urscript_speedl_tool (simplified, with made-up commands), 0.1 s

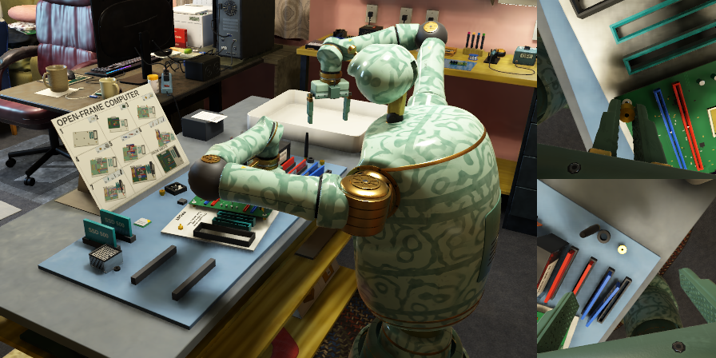R 200 596 1673, 0 100 0, 96 0 29, 110. L 3 715 1297, 0 100 0, -60 0 80, 15. Base. Camera 1595, 1 44 90, 100 -2 0

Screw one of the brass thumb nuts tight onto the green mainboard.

right: speedl(in_tool([0.000, 0.000, 0.000, 0.00, 0.00, 0.00]), a=5)
right: rq_move(0)
left: speedl(in_tool([0.001, -0.001, 0.024, 0.00, 0.00, 0.00]), a=5)
left: rq_move(255)
set_base([0.000, 0.000, 0.00])
